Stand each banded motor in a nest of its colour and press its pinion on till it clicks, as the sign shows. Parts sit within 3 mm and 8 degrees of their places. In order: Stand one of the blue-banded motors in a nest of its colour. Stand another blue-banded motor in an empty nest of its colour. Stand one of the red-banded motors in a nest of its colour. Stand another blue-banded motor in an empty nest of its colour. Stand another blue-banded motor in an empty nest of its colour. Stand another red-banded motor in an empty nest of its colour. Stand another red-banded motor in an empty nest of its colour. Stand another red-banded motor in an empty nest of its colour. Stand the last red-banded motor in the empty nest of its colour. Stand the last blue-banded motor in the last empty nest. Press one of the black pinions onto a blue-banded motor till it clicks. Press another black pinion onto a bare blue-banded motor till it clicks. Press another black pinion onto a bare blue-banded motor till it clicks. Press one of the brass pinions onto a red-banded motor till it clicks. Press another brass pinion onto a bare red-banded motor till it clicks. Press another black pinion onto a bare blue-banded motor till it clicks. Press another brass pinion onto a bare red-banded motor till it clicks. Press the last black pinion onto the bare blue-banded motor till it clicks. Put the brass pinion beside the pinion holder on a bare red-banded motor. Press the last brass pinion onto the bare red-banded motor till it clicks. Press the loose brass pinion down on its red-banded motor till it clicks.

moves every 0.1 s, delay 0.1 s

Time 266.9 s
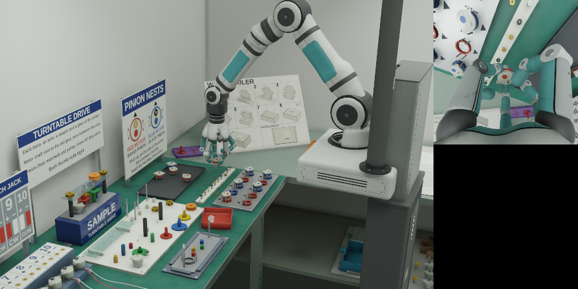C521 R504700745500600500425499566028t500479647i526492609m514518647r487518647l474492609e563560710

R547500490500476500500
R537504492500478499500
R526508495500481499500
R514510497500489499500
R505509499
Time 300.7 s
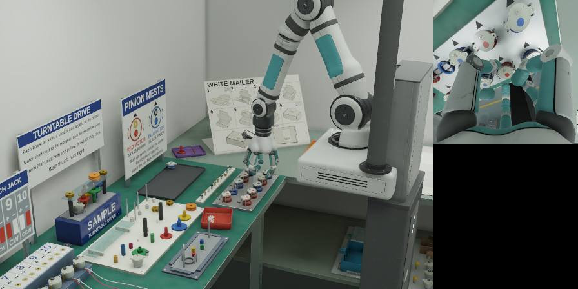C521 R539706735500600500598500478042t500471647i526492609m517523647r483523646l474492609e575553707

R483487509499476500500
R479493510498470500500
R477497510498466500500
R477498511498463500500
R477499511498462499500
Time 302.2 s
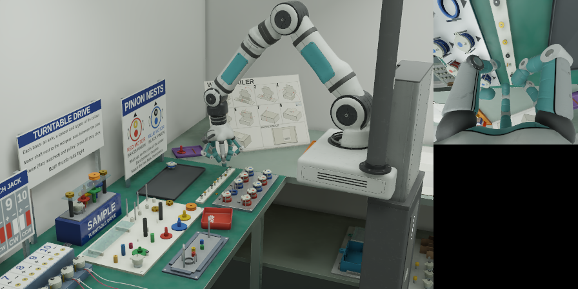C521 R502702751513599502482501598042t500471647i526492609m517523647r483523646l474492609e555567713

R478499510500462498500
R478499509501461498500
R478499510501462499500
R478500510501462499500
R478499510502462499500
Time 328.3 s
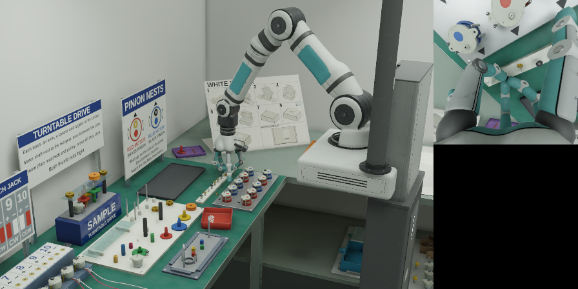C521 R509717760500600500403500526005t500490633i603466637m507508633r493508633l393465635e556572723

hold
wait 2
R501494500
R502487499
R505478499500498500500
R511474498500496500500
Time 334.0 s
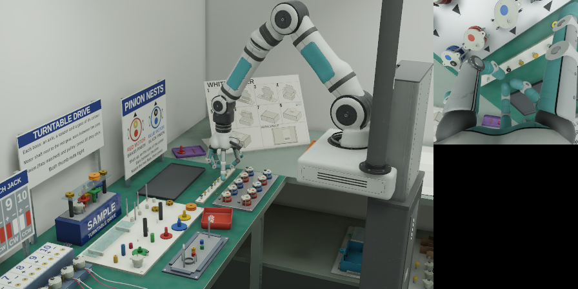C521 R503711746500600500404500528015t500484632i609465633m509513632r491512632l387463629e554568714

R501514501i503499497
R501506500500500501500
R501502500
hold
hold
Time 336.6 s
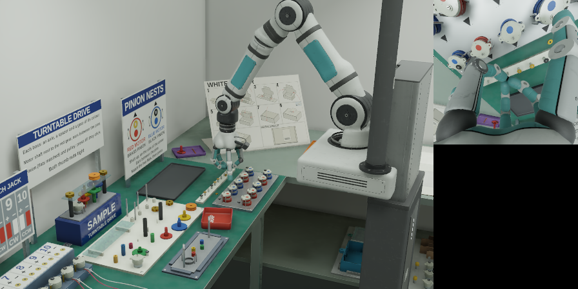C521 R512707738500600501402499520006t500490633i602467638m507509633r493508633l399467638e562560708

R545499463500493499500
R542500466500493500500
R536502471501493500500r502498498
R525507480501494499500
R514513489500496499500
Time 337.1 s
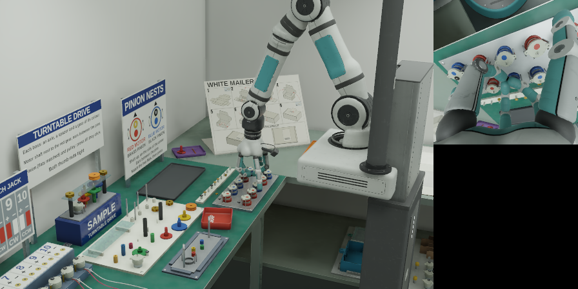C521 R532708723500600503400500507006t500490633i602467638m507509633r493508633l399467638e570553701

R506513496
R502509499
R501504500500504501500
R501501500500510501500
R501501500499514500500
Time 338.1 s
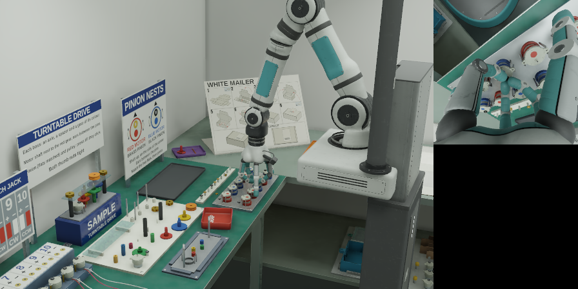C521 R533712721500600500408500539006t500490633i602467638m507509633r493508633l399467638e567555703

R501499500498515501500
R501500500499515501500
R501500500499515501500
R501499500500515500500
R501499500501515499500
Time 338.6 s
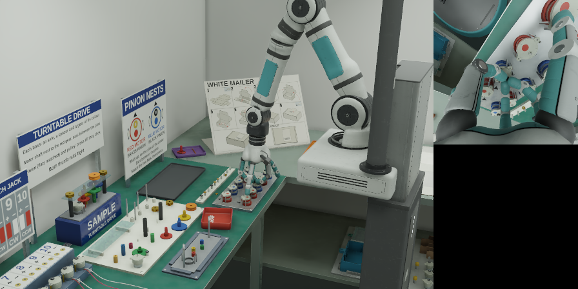C521 R533712721498600498423500563006t500490633i602467638m507509633r493508633l399467638e568555704

R501500500502515499500
R501500500501510499500
hold
R501499500500501500500
hold
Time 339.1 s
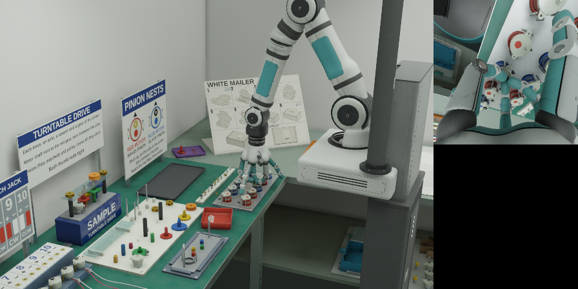C521 R533712721500600500433500574006t500490633i602467638m507509633r493508633l399467638e567555703

hold
R501502500
R501505500t500504497i499500501m497497497r503497497
R501506500t500506496i496502503m496495496r504495496l503501503
R501507500t500507496i494502504r505495495l505501503
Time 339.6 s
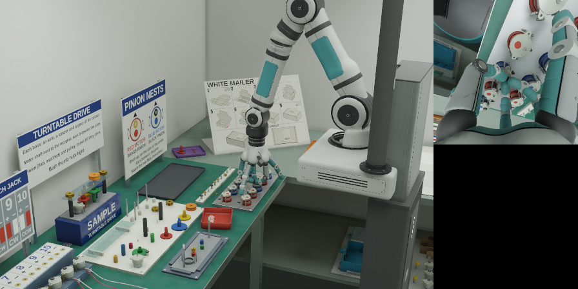C521 R533713721500600500433500574006t500490632i601467638m507510632r493508632l399467638e567556704

R502507500i494502504l507502504
Rt500507496i493502504m496494496l506502504
Rl506502504
hold
Rt500505497i498501501m497495497r504496497l503501501
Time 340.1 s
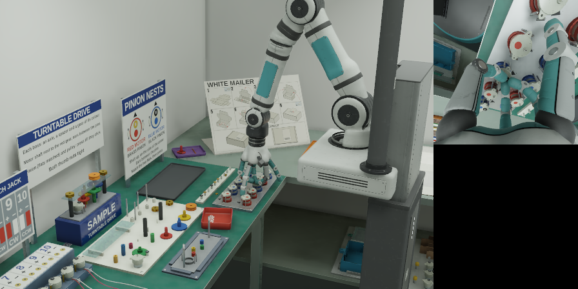C521 R533713721499600500433499574006t500491631i593470644m507510632r493508632l408470644e567556704

R501504500t500502499i501500500m499498499r501499499l498500499
R501501500t500499500i502499499m500500501r500500501l496499498
R501499500m500501500r500501500
R501498500t500499500m501501500r499501500
R501497500t500498500m501502500r499502500
R501496501t500495500i508498495m502503500r498503500l492497495
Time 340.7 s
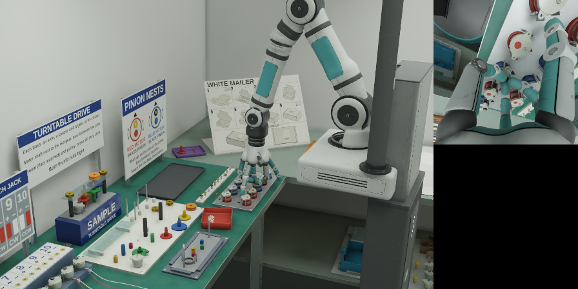C521 R533713721500600500433500574008t500489631i594469643m508510632r492509632l405469643e567555703

R501493501t500495501i512496492l489496493
R499489501500498500500i513496491m501501501r499502500l490497493
R490487506500492500500i511496491l494498495
R478489513500486500500i507498494l496499497
R466493520500483500500i505499496r500501500l496499497
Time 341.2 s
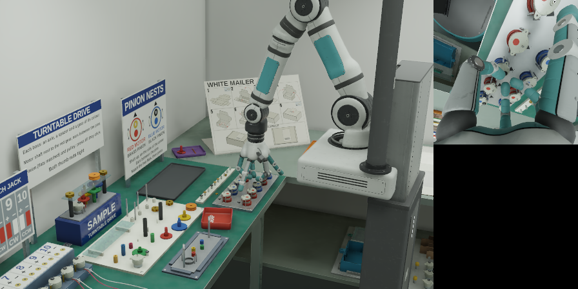C521 R530708723500600500427500569015t500484632i609464633m509513633r491512632l395466636e569554702

R458498524500481500500
R455500525500481500500l496499496
R456500525500481500500i500500499l496498496
R462503522500481500500l495498496
R469509518500483501500
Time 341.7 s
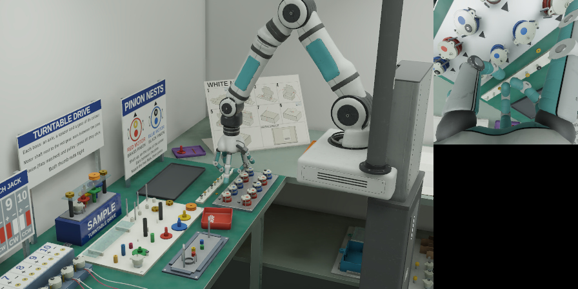C521 R507707735501600500408501540016t500484632i612464630m509513633r491513632l390464632e558562708

R482517510500488501500i504498496
R493521504501494501500i504498496
R500518501
R501511500
R501504500
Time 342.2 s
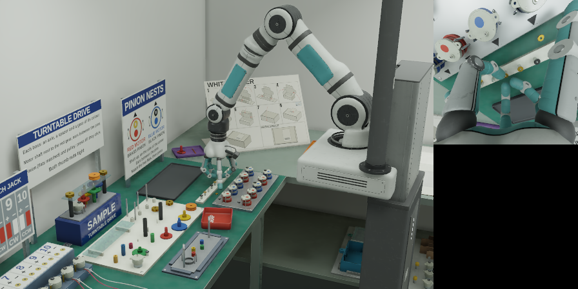C521 R500716739500600500403500526016t500484632i612464630m509513633r491513632l388464630e551569712

hold
hold
Rt500503500m498497500r502498500
R502500501t500505500m497496500r503496500
hold
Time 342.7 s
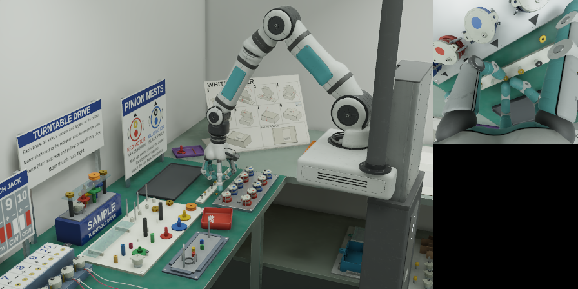C521 R500717739500600500403500526011t500487632i611464631m508511633r492511632l388464630e551570712

Rt500505500m497496499r503496500
Rt500505500m497496499r503496500
Rt500503500m499500499r503496500
R501500500t500501499i501500499m498499499r501499499
Rt500502497i499501501m498498497r502498497l501501501
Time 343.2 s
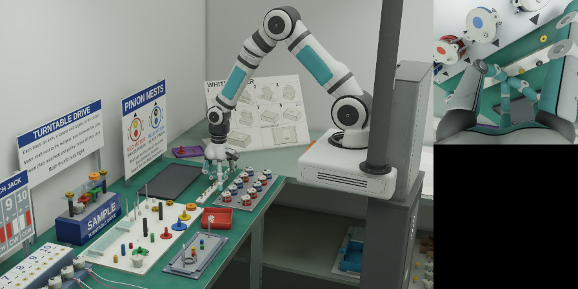C521 R500717739500600500403500526005t500490634i611464631m507509633r493508634l388464630e551569712

Ri498501502m498498498l503501503
Ri498501502r502499498l503501503
Ri498500501l502501502
hold
hold
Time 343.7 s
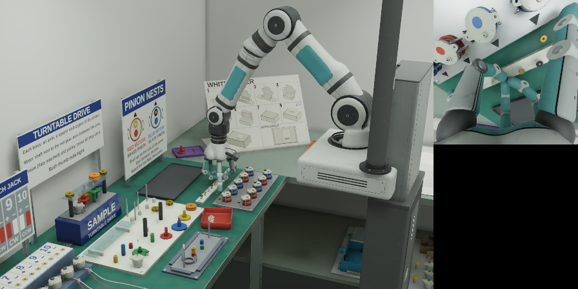C521 R500717739500600500403500526006t500490632i607465634m507509633r493508633l392465634e551570712

R501499500i496502503l502500501
R501497500
R501492500i495502504
R502486500l503501502
R508478500500498500500l504502503
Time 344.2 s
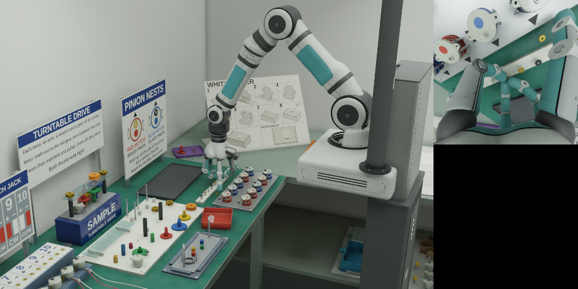C521 R500714739500600500403500526006t500490632i602467638m507509633r493508633l395466635e552568711

R518474499500497500500
R535481497500495500500
R549492495499494500500
R556498494499493500500
R557499494500493500500
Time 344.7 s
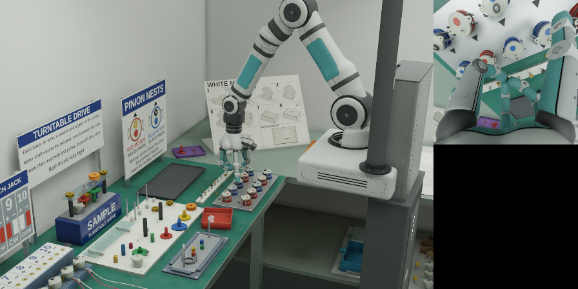C521 R520707737499600500401499517006t500490632i601467638m507509633r493508633l398467638e566558708

R552501494500493499500
R543503495500493499500
R528508498500495499500
R514513499500497500500
R505512500
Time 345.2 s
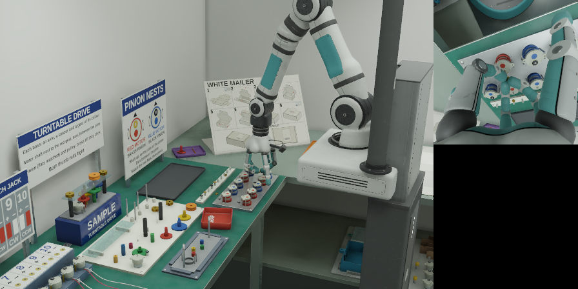C521 R538710735499600500400500506006t500490632i601467638m507509633r493508633l398467638e572555709

R502508500
R500503500501506500500
R501501500500512500500
R501501500500515500500
R501501500500516500500
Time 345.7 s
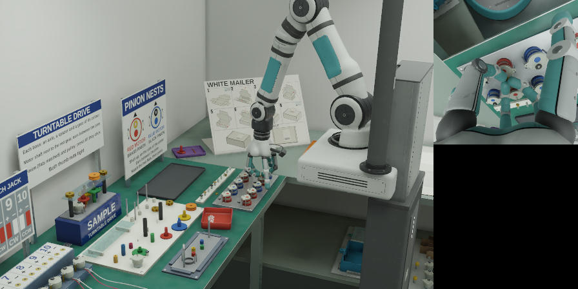C521 R539712735500600500402499520006t500490632i601467638m507509633r493509633l398467638e571556710

R501501500500516500500
R501501500500515500500
R501501500499515500500
R501501500498516500500
R501501500498516501500
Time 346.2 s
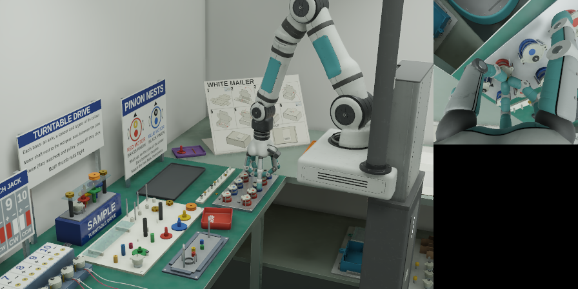C521 R539712735499600499411500546006t500490632i601467638m508509633r493509633l398467638e571556711

R501501500498516501500
R501500500499515501500
R501500500500515500500
R500501500501516499500
R500500500502515498500
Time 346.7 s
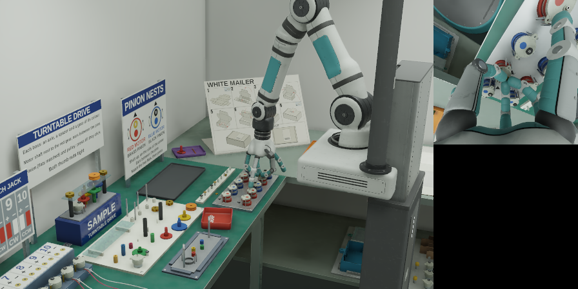C521 R539712735499600499428500569006t500490632i601467638m507509633r493509633l398467638e571556711

hold
R501500500500503500500
R501500500500501500500t500502499
hold
hold
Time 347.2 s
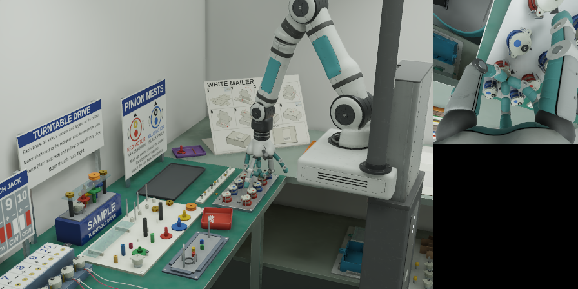C521 R538712735500600500434500575006t500490632i601467638m507509633r493509633l398467638e570556710

hold
hold
R501502500t500503498m497497497r503497497
R501505500t500506496i497501502m495495496r504495496l504501503
R501507500i495502503m495494495r504495495l507502504
R501508500i494502504
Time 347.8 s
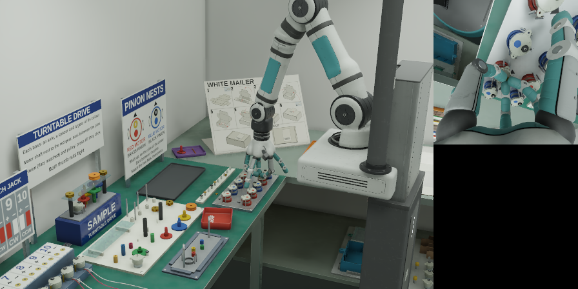C521 R538713735500600500434500575006t500490632i600468639m507509632r493509632l400468639e570556711

Rt500507496i494502504l506502503
R501507500i494502503l506502503
hold
hold
R501504500t500503498i501500500m497497498r502497498l501500500
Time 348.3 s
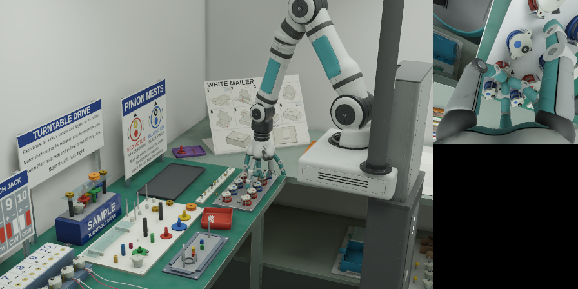C521 R538713735500600500434500575006t500490631i591471644m507509632r493509632l409471644e570557711

R501501500t500500501i502499499m500499500r500499500l498499499
R501499500t500499500m500501500r500501500
R501498500t500499500m501501500r499501500
R501498500t500498500i501500500m501502500r499502500
R501497500t500497500i504499498m501502500r499502500l496499498
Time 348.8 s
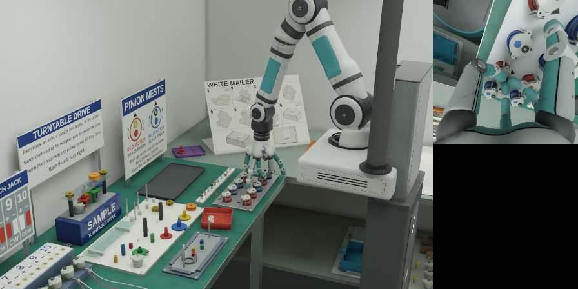C521 R538713735500600500434500575008t500489632i593470643m508509632r492509632l407470643e570556710

R501492500500499500500t500496500i511496493m501503500r499503500l489496493
R498487500500498500500t500497501i512496492l487496492
R485487499500492500500t500498501i512496491m501502501r499502501l488496492
R470490498500486500500i510497492l490497493
R457494497500483500500i507498494l493498494
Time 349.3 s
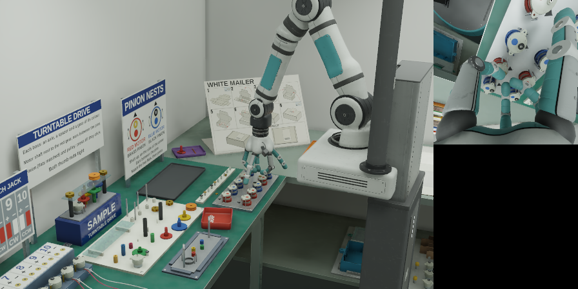C521 R534708735500600500428500569015t500485632i607465635m509512632r491512632l393465635e571555707

R449498496500482500500
R445500496500481500500l497499497
R446500496499481501500i502499498
R452502496499481501500
R461507497500482501500
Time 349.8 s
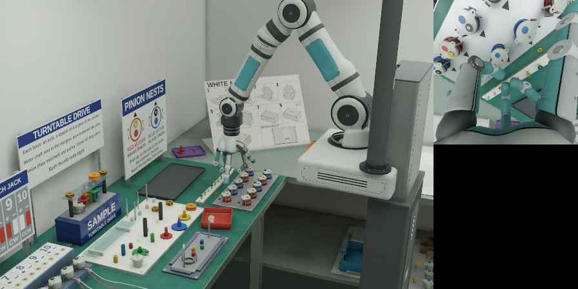C521 R506707732500600500409500541015t500485632i611464631m509513633r491513633l389464631e557562706

R476516499500488501500i501500499
R490522500500494501500
R498519500
R501512500
hold
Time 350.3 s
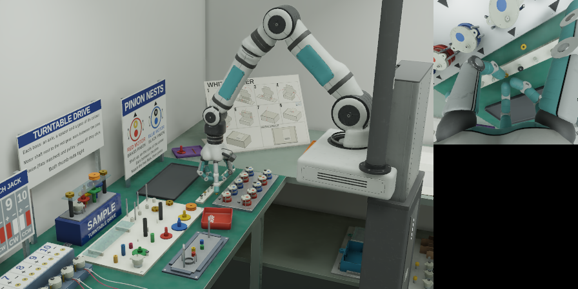C521 R497716731500600500403500526015t500485633i613464629m509513633r491513633l389464631e549569708

R502501501500500500500
hold
hold
R501499500t500502500m499499500r501498500l499499498
Rt500505500m497496500r503496500
Rr503496500
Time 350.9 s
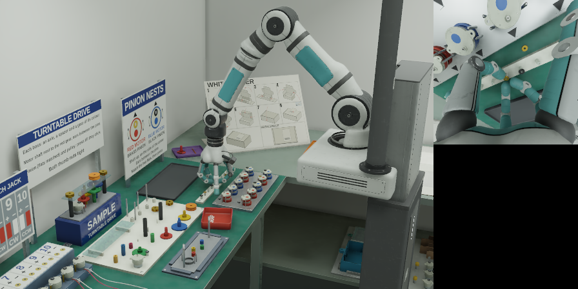C521 R497717732500600500403500526012t500487633i613464629m509512633r492511633l390464632e549569708

Rt500505500m497496500r503496500
Rt500505500m497496500r503496500
Rt500501500m498498499r501499499l496499496
Rt500502498i498500502m498498498r502498498l497499497
Ri495501504r502498497l499500499
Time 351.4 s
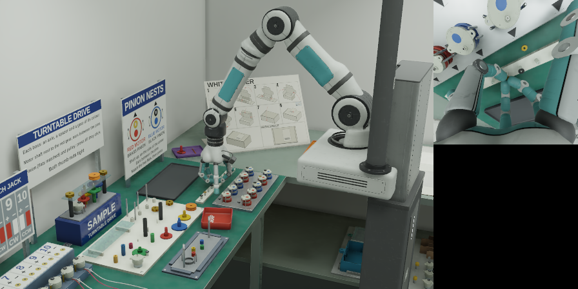C521 R497717732500600500403500526005t500490633i613463629m507509634r493508633l392464633e549569708

Ri495502505l500501500
Ri496502504m498499498r502499498l500501500
Ri495502504l499500500
Ri498500501l499499499
hold
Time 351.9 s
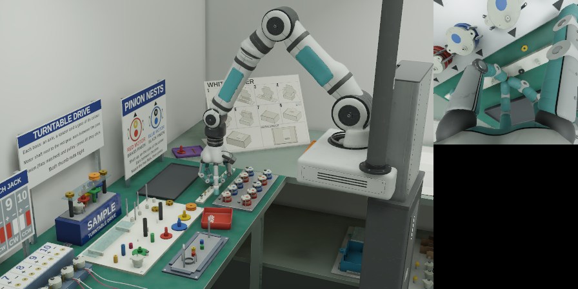C521 R497717732500600500403500526006t500490633i605466636m507509633r493508633l394466635e549569708

Ri498501502
R501499500i496501503l501501501
R501497500
R501492500t500502498i500500499
R502485501i499500500
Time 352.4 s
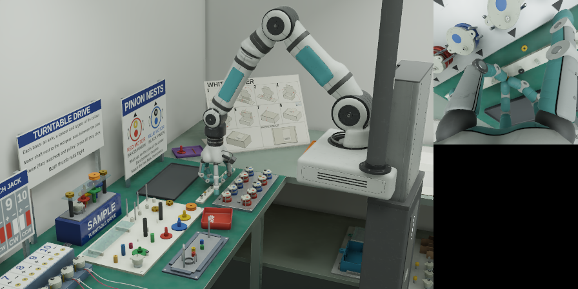C521 R497716732500600500403500526006t500490633i602467638m507509633r493509633l394466636e550569708

R508478503500498500500
R517474507500495500500
R533481513500494500500
R546492518500493500500
R548500519500492500500
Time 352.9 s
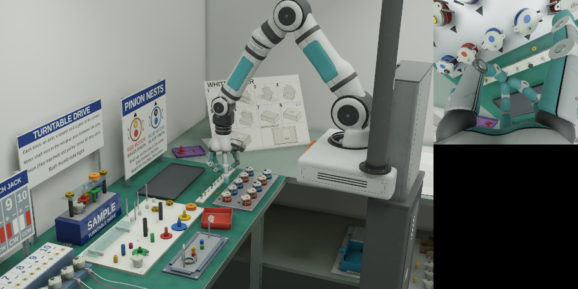C521 R510707737500600500402500518006t500490632i602466638m507509633r493509633l395466636e561560708

R541503517500492500500
R527508511500494500500
R514513505500496500500
R505512501
R502508500
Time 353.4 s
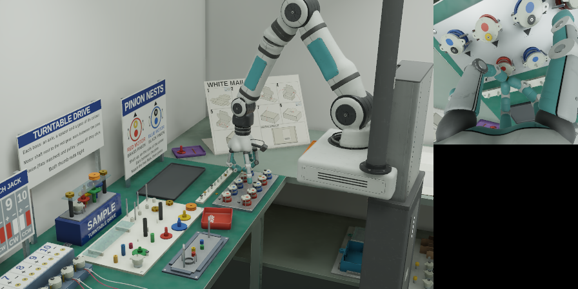C521 R522711742500600500400500508006t500490632i602466638m507509633r493509633l395466636e564560713

R501503500500507500500
R501501500500514500500
R501501500500517500500
R501500500500517500500
R501500500500517500500
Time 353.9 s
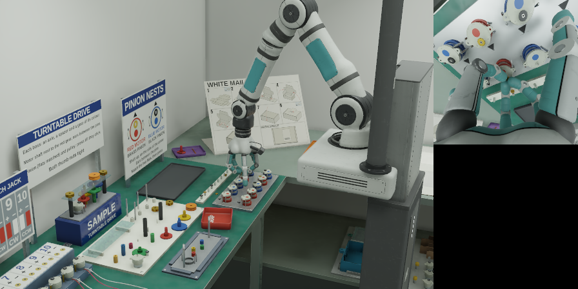C521 R522712742500600500405500530006t500490632i602466638m507509633r493509633l395466636e563561713

R501499500500517500500
R501500500499517500500
R501500500498517501500
R501499500498517501500
R501499500499515500500
